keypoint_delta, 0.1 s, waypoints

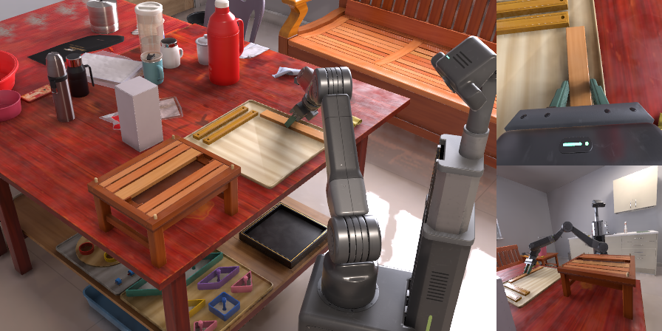R 148 1173 1966, -44 81 38, 65 0 76, 41. Base. Camera 1201, -1 57 82, 100 1 0

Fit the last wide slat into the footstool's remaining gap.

R498476497507500509493500492 B500500500
